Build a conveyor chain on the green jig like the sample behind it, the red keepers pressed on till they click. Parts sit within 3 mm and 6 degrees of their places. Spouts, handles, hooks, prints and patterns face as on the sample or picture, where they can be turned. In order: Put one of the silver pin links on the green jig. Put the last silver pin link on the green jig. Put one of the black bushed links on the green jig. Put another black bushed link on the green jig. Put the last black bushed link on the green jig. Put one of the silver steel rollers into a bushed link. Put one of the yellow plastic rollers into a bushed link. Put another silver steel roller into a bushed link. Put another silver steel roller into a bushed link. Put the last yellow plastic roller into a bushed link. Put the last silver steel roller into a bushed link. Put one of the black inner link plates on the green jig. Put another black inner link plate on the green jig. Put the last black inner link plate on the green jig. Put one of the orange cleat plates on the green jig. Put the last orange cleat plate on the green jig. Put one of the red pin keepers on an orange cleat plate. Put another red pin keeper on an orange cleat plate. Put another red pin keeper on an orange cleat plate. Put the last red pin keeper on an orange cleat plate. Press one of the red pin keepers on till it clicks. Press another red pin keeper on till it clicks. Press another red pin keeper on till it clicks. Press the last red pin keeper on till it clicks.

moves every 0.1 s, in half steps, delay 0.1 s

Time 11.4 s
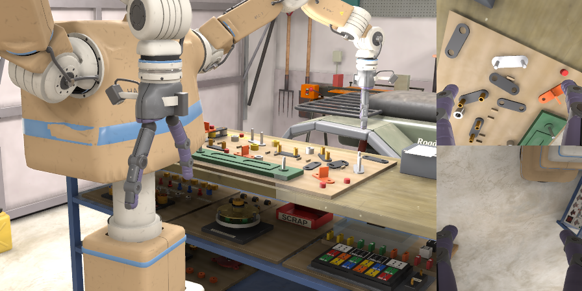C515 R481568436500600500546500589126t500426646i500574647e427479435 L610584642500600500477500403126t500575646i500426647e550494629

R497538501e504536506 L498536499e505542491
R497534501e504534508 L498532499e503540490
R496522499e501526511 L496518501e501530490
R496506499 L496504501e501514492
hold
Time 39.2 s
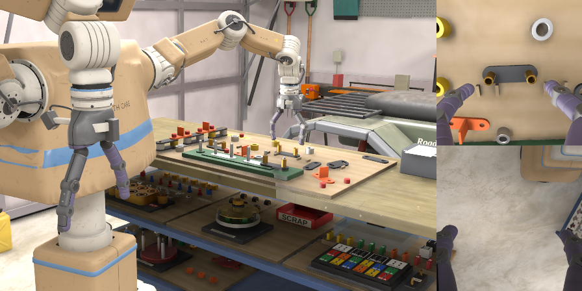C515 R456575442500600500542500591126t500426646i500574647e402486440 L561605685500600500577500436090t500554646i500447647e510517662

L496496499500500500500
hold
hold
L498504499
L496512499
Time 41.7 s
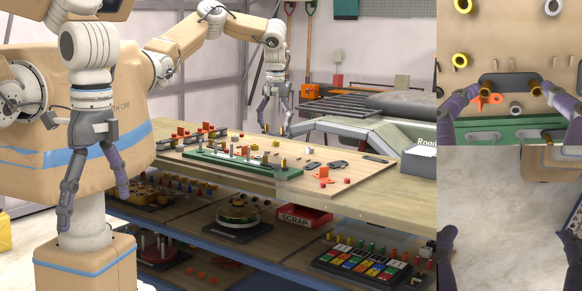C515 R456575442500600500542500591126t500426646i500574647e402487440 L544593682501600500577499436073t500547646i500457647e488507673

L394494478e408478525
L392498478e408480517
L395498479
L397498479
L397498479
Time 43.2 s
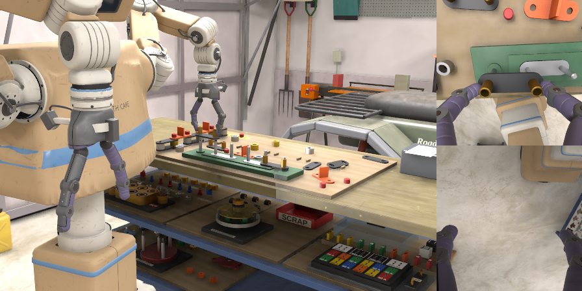C515 R456575442500600500542500591126t500426646i500574647e402487440 L495594672500600500577500436073t500547646i500457647e445505677

L500504500500496500500
L500512500
L500518500500498500500
L498522499
L498522499
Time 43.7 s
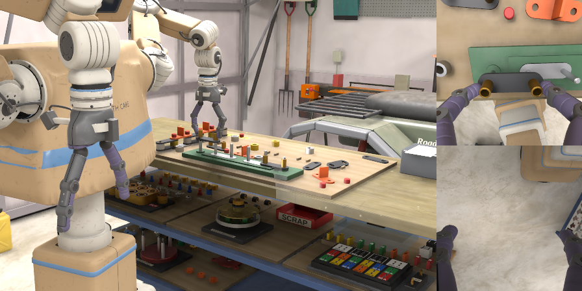C515 R456575442500600500542500591126t500426646i500574647e402487440 L495598672500600500578500437073t500547646i500457647e446507679

L498520499
L498520499
L496520499
L498520499
L498514499
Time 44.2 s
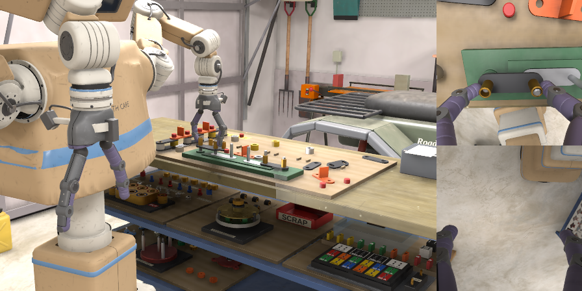C515 R456575442500600500542500591126t500426646i500574647e402487440 L495605672500600500578500437073t500547646i500457647e449510681

L498508499
hold
hold
hold
Lt500495500i500507500
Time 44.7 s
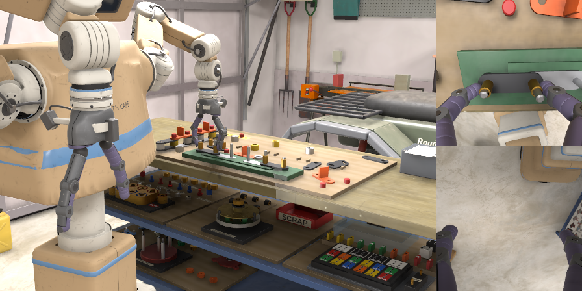C515 R456575442500600500542500591126t500426646i500574647e402487440 L495607672500600500578500437075t500548646i500456647e449511681

Lt500501500i500501500
Lt500502500i500498500
L498494499t500504500i500496500
L498482499t500506500i500492500
L497468501t500505500i500492500
L498452506t500501500i500495500
L499446515500502500500t500501500i500497500
L505460535500504500500
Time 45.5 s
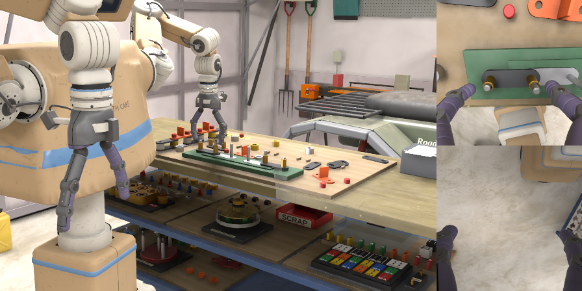C515 R456575442500600500542500591126t500426646i500574647e402487440 L496599673500600500578500437088t500553646i500448647e446506679

L512482561500506500500t500501500
L517502585500508500500
L519514599500510500500
L517526598503510499500
L515536589503510499500
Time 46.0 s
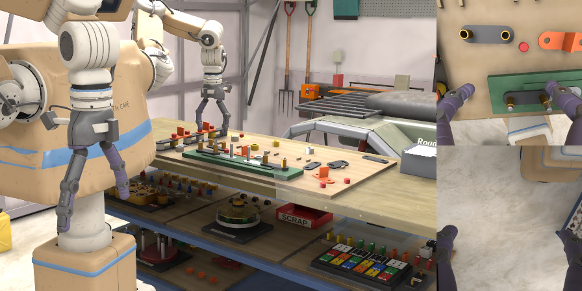C515 R456575442500600500542500591126t500426646i500574647e402487440 L500598693500600499573499432090t500554646i500448647e453507680

L511532564e530528516
L506520540503504499500
L503508518
hold
hold
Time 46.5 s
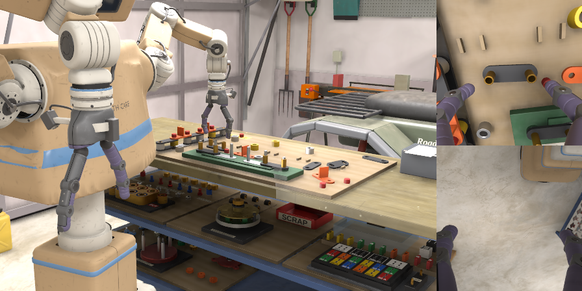C515 R456575442500600500542500591126t500426646i500574647e402487440 L503604705500600499570499429090t500554646i500448647e458512682

hold
L498504499
L498512499
L497522497
L497528497t500494500i500504500
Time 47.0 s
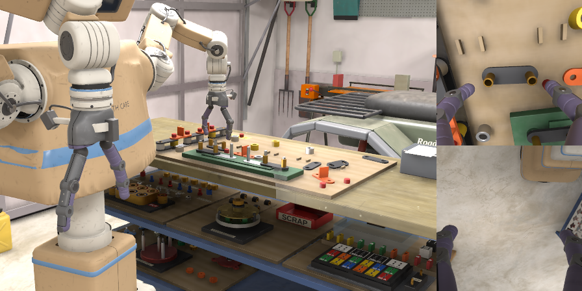C515 R456575442500600500542500591126t500426646i500574647e402486440 L503607705500600500570500429090t500554646i500448647e458513683

L498526499
L498516499i500504500
Li500505500
Lt500499500i500505500
Lt500499500
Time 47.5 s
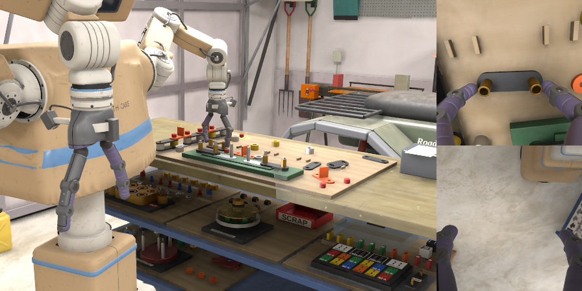C515 R456575442500600500542500591126t500426646i500574647e402487440 L503612705500600500570500429079t500548646i500453647e459515684

L498498499t500497500i500505500
Li500505500
Lt500501500i500501500
L498494499t500497500i500506499
L498486499t500493500i500512499
L499472497t500490500i500514499
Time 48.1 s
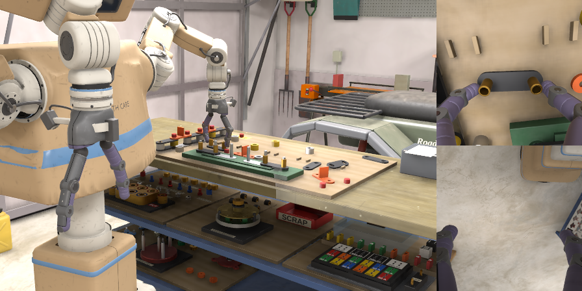C515 R456575442500600500542500591126t500426646i500574647e402487440 L503611705500600500570500429074t500547646i500457646e459515684

L499452489
L503434478t500489500i500514499
L510428455500498500500t500489499
L520432433500496500500
L525450418499494502500e502486492
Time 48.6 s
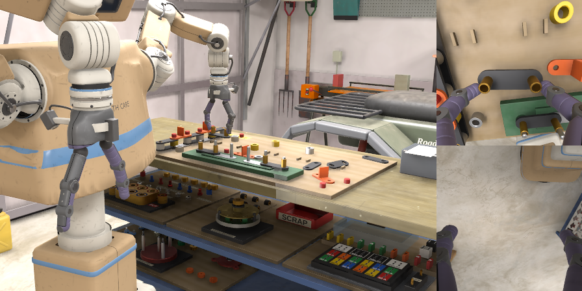C515 R456575442500600500542500591126t500426646i500574647e402486440 L506596696501600501571500430072t500546646i500457647e457507680

L528468406497494501500e513488494
L530486400498494499500e524484491
L530494400498494499500
L531498399498494499500
L530498402498494499500e549492491
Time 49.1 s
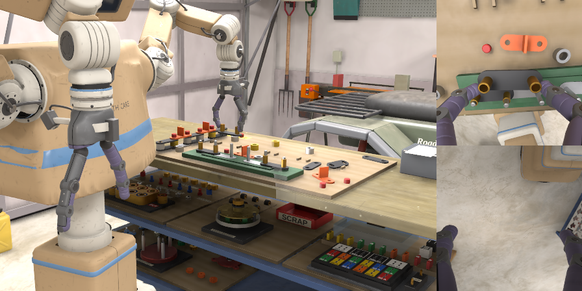C515 R456575442500600500542500591126t500426646i500574647e402486440 L514592670500600501575501434072t500545646i500457647e463505679

L526502407498494499500e555490486
L522504419498494499500e553502492
L517506440e543510497
L510506463498498499500
L503502484
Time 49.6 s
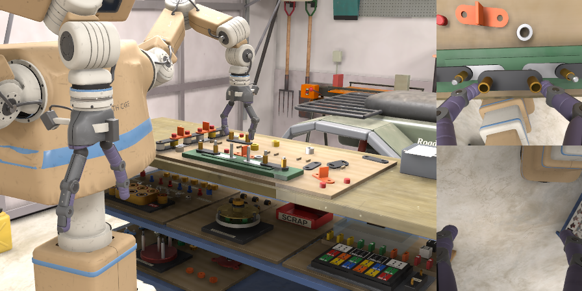C515 R456575442500600500542500591126t500426646i500574647e402486440 L520594652500600501578501437072t500545646i500457647e475504676

hold
L498496499498500499500
hold
hold
L496498499499498502500
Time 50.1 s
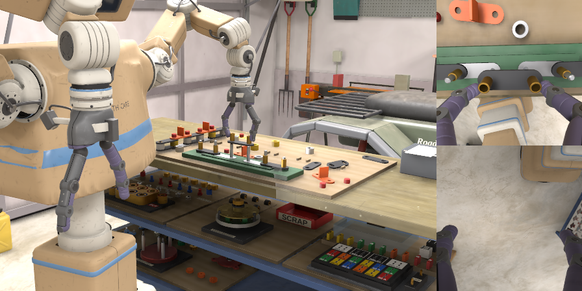C515 R456575442500600500542500591126t500426646i500574647e402486440 L520594651500600500578500437072t500545646i500457647e476505676

L495500496499496504500
L495502496
L496506499
L498512499
L498516499
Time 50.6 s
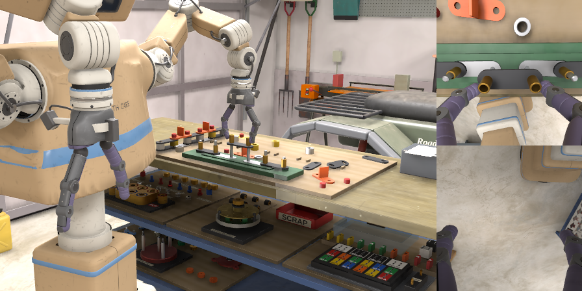C515 R456575442500600500542500591126t500426646i500574647e402486440 L520597651498600499579501439072t500545646i500457647e477506677

L496520499
L498520499
L498520499
L497520501
L496520501
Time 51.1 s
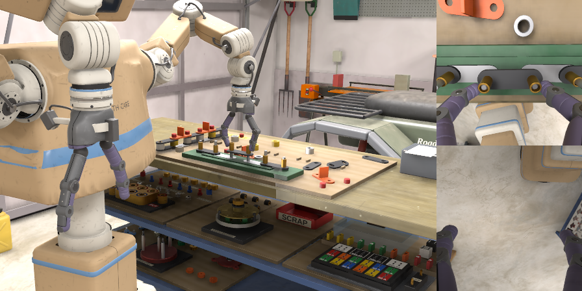C515 R456575442500600500542500591126t500426646i500574647e402486440 L520603651498600499579501439072t500545646i500457647e480510678

L496518499
L498512499
L498508499
hold
hold
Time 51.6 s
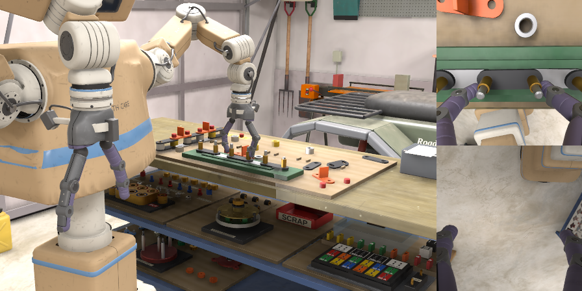C515 R456575442500600500542500591126t500426646i500574647e402486440 L520607651498600500579501439074t500546646i500456647e481512678

hold
Lt500495500i500508500
Lt500499500i500500501
Lt500502500i500498500
L497496501t500504500i500496500
L497486501t500507500i500493499
L498474499t500506500
L500458500500498500500t500503500
L506446506500496500500t500491500i500507500
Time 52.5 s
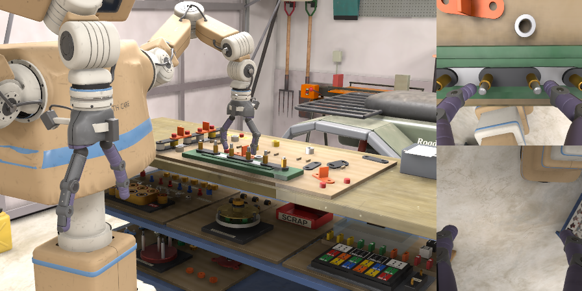C515 R456575442500600500542500591126t500426646i500574647e402486440 L520602651498600499579501439087t500553646i500449646e479509678

L518456514500492500500t500484500i500513500
L531474523500486500500t500487500
L544494533501480498500i500512500
L552512540501478498500t500497500i500512500
L546534534501480498500t500493500i500507500
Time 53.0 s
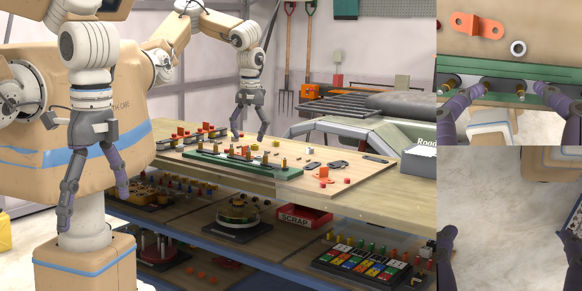C515 R456575442500600500542500591126t500426646i500574647e402486440 L530597658499600499587501451057t500538646i500465646e483508676

L536546526503484497500t500496500i500505500
L520542515503490497500t500496500i500504500
L506528506t500495500i500504500
L499512502501498498500
Lt500499500
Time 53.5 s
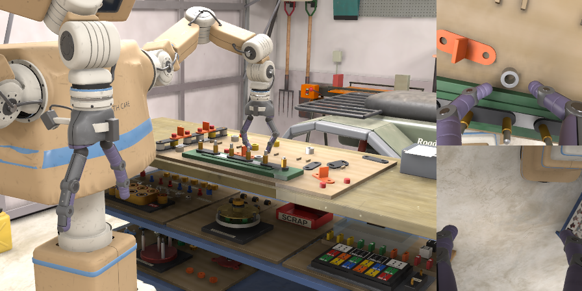C515 R456575442500600500542500591126t500426646i500574647e402486440 L535607662500600500591500458042t500530646i500472646e488514677

Lt500496499i500507499
Lt500499500i500501500
L496498499t500496499i500505499
L496504499t500500501i500497500
L496512499
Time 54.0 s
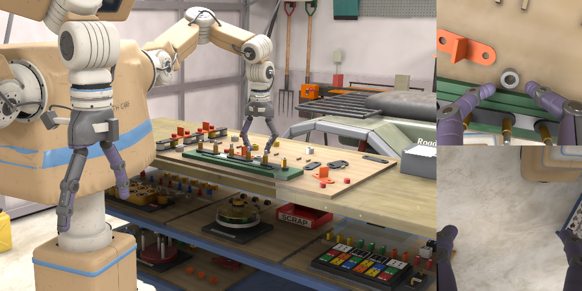C515 R456575442500600500542500591126t500426646i500574647e402486440 L535607662500600500591500458035t500527646i500476646e488515677

L496522499i500497501
L498528499t500495500i500504501
L498524499t500494500i500504501
L496516499t500494500i500505500
L496506499t500494500i500506500
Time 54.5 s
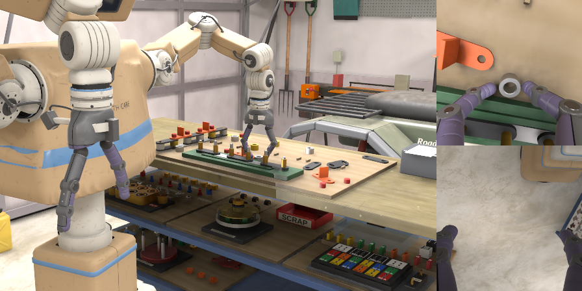C515 R456575442500600500542500591126t500426646i500574647e402486440 L535614662500600500591500458029t500522646i500477647e490519678

Lt500494500i500506500
Lt500494500i500506500
Lt500497499i500504499
Lt500494497i500509496
Lt500491496i500514494
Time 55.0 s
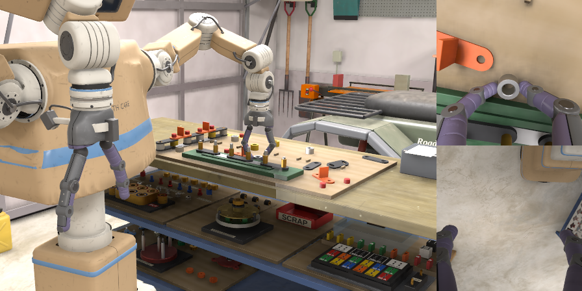C515 R456575442500600500542500591126t500426646i500574647e402486440 L535614662500600500591500458024t500519647i500479647e490519678

L498496499
L498484499t500490496i500514495
L496470501
L489448503500496500500
L480432504500492500500t500491497
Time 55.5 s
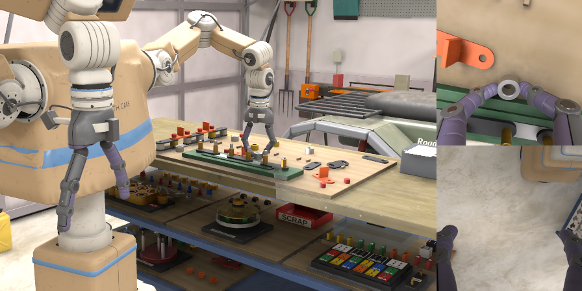C515 R456575442500600500542500591126t500426646i500574647e402486440 L534609662500600500591500459022t500519646i500480646e488515677

L465426510500484500500
L451432516500476500500
L437452520500470500500
L430472521499468502500
L428490521499466502500
